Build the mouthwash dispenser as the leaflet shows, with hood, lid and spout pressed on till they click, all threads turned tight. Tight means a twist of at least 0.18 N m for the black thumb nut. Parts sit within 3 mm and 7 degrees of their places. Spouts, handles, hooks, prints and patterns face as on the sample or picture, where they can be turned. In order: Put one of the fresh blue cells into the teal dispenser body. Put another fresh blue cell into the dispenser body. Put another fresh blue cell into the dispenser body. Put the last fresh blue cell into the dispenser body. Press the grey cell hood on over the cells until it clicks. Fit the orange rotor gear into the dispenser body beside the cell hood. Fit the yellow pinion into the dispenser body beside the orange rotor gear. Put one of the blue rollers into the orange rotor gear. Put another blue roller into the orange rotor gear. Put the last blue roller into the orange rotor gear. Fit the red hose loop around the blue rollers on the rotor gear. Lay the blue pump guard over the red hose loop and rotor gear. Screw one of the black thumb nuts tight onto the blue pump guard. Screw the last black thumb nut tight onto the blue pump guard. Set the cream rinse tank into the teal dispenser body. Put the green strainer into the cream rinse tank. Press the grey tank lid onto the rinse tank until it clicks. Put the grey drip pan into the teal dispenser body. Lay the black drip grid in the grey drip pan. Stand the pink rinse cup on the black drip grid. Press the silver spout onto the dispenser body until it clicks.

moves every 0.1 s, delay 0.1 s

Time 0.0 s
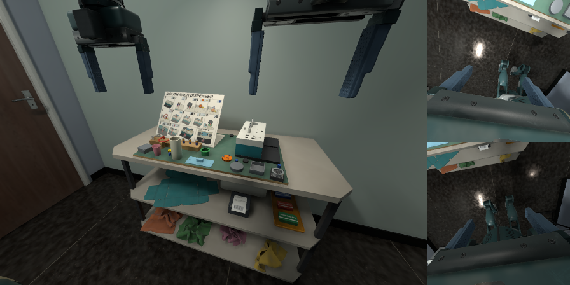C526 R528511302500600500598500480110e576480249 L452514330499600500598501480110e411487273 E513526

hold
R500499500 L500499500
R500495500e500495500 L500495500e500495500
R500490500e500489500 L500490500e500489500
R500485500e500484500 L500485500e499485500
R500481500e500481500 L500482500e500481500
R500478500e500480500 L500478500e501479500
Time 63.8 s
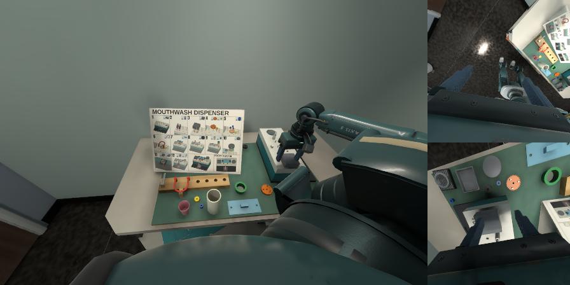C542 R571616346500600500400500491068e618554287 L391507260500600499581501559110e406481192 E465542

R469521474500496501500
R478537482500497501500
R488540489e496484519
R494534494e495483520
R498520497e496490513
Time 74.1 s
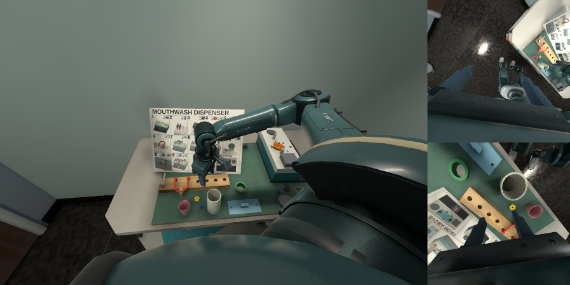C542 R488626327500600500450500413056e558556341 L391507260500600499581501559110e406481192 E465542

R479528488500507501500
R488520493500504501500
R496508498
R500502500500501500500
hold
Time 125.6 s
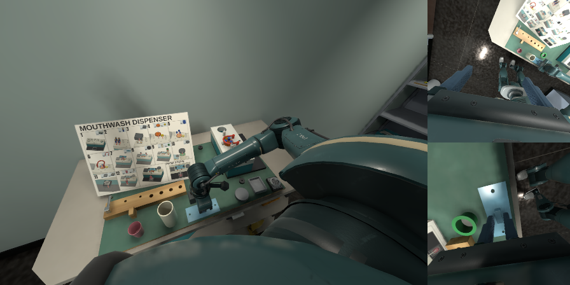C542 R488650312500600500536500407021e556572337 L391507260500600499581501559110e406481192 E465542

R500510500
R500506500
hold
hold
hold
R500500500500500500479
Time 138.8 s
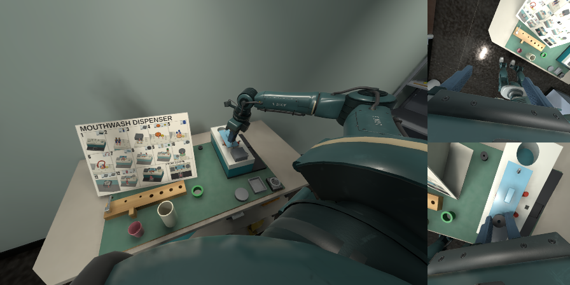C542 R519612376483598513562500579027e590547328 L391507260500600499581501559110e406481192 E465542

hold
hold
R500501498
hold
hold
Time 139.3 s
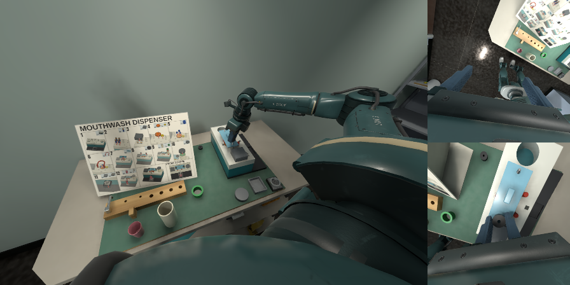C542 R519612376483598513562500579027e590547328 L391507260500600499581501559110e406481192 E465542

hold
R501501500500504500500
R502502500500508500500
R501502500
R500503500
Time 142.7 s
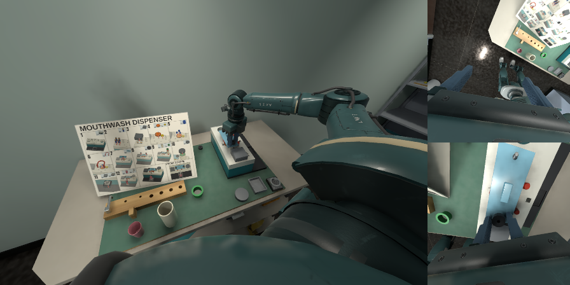C542 R520618375500600500575501567033e582549333 L391507260500600499581501559110e406481192 E465542

R500500500500553500500
R500500500500554500500
R500500500500554500500
R500500500500553500494
R500500500500553500500
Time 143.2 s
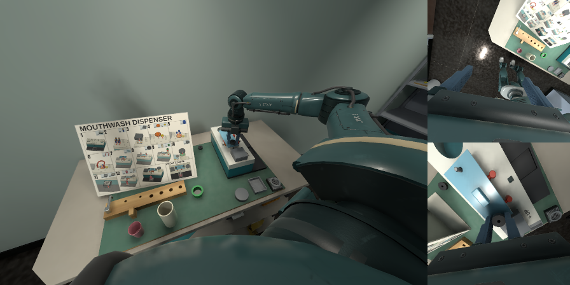C542 R520618375499600500596501472027e582549333 L391507260500600499581501559110e406481192 E465542

R500500500500555500500
R500500500500555500500e499498501
R500500500500554500500
R500500500500554500500
R500500500500554500500
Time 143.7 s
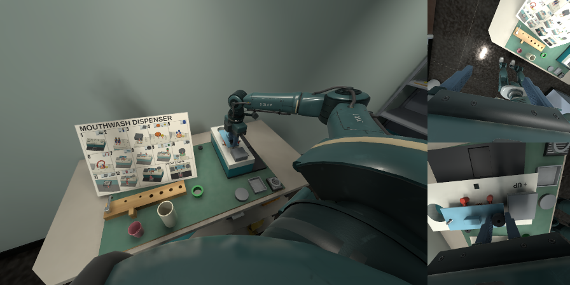C542 R520618375499600500525500403027e582549333 L391507260500600499581501559110e406481192 E465542

R499500500500554500500
R499500500500553500500
R499500500500554500500
R499500500499554500500e499497501
R499500500500554500500
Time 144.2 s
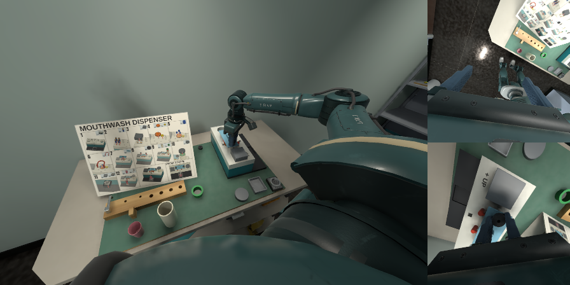C542 R520618375500600500430500429027e582549333 L391507260500600499581501559110e406481192 E465542

R499500501500555500500
R499500501500554500500
R499500501500554500500
R499500501500554500500
R499500501500555500500
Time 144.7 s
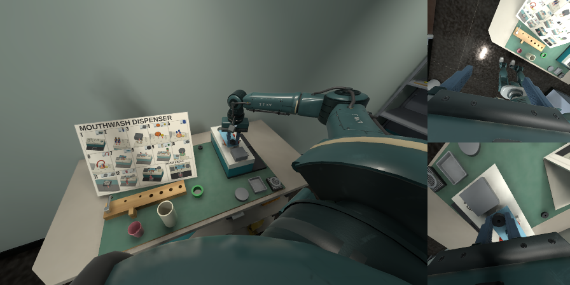C542 R520618375500600500403500524027e582549333 L391507260500600499581501559110e406481192 E465542

R499500501500554500500e500498500
R500500501500554500500
R500500501500554500500
R500500501500555500500
R500500501500555500500
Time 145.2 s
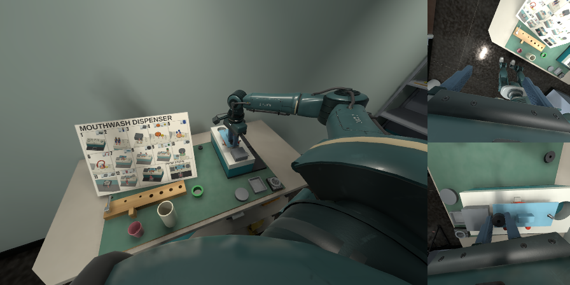C542 R520618375500600500471500596027e582550333 L391507260500600499581501559110e406481192 E465542

R500500501500550500500
R500500501500531500500
R500500501500511500500
hold
hold
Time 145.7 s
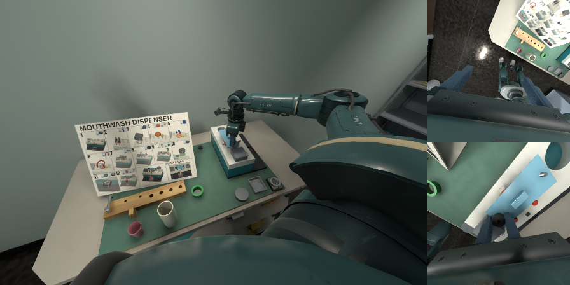C542 R520618375500600500530500595027e582550333 L391507260500600499581501559110e406481192 E465542

R500500501500477500510e499496501
R500500501500454500506
R500500500500446500500
R500501499500445500500
R500500499500445500500
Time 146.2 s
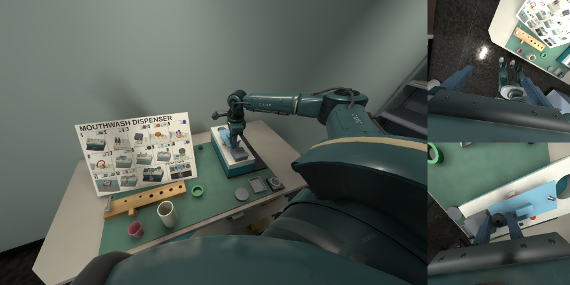C542 R520618375500600500466500594033e581550333 L391507260500600499581501559110e406481192 E465542

R500500500500445500500
R500500500500446500500
R500500500500446500500
R500500500500447500500e499496501
R500500500500446500500
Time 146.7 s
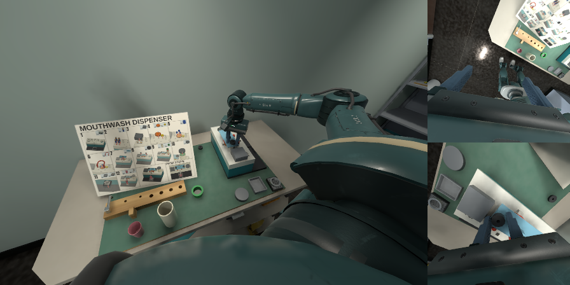C542 R520618375500600500402500518033e581549333 L391507260500600499581501559110e406481192 E465542

R500500500500445501500
R501500499500445500500
R501500500500446500500
R500500500500446500500
R500500500500446500500
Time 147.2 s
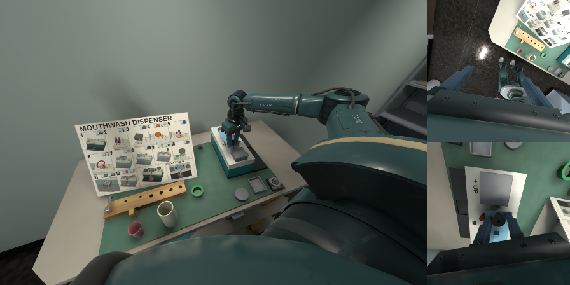C542 R520618375500600500435500424033e582549333 L391507260500600499581501559110e406481192 E465542

R500500500500445500500
R500500500500446500500e499497501
R500500500500446500500
R500500500500446500500
R501500500500445500500
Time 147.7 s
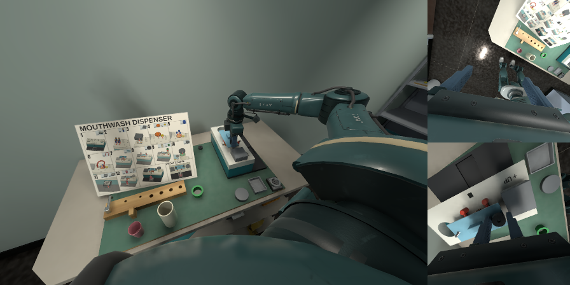C542 R520618375500600500532500405033e582549333 L391507260500600499581501559110e406481192 E465542

R500500500500446500500
R500500500500446500500
R500500501500446500500
R500500501500446500500e499497501
R500500500500446500500
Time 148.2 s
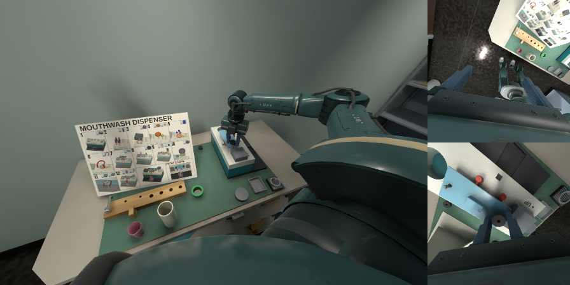C542 R520618375499600500595501470033e582549333 L391507260500600499581501559110e406481192 E465542

R500500500500445500500
R500500500500446500500
R500500500500450500500
R500500500500469500500
R500500500500489499500
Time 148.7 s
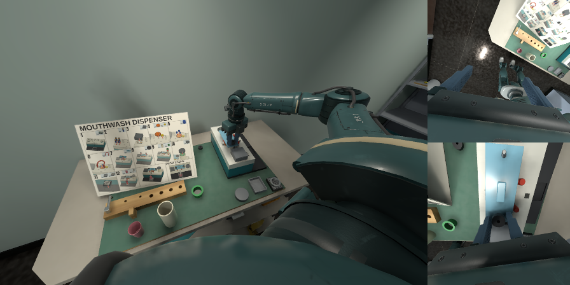C542 R520618375499600500572501569033e582549333 L391507260500600499581501559110e406481192 E465542

hold
hold
R500500500500524500490
R500500500500547500500
R500500500500554500500e499497501
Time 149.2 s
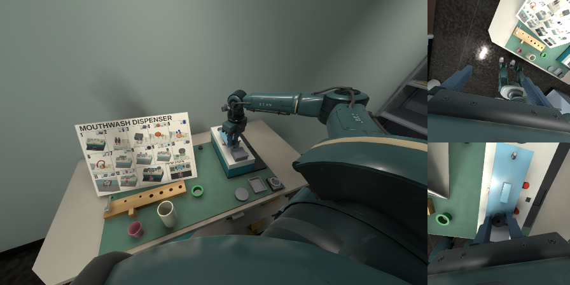C542 R520618375500600500585500553028e581549333 L391507260500600499581501559110e406481192 E465542

R500500501500554500500
R500500500500555500500
R500500500500555500495
R500500500500554500500
R500500500501554500500
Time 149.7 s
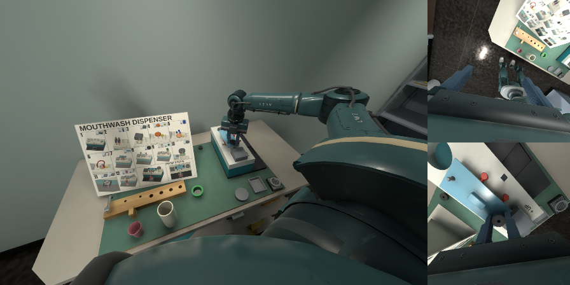C542 R520618375500600500589500454027e581549333 L391507260500600499581501559110e406481192 E465542

R500500500500554500500
R500500500500555500500e499498501
R500501500500554500500
R500501500500555500500
R500501500500554500500
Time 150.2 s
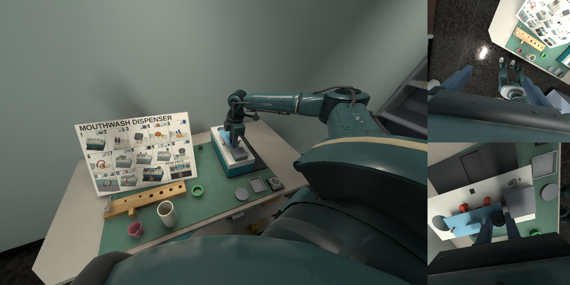C542 R520618375499600500506500400027e582549333 L391507260500600499581501559110e406481192 E465542

R500501500500555500500
R499501500500554500500
R499501500500555500500
R499501500500554500500e500498500
R499501500500554500500
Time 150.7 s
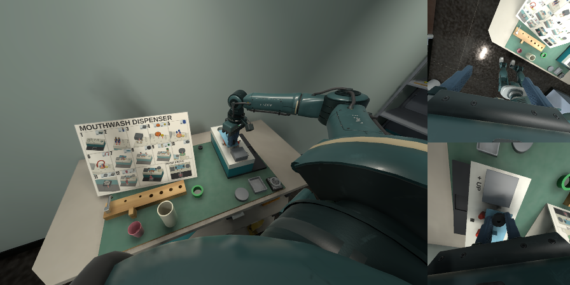C542 R520618375499600500423500436026e582550333 L391507260500600499581501559110e406481192 E465542

R499501501500554500500
R499501501500554500500
R499501501500555500500
R499501501500555500500
R499501501500554500500e499497501
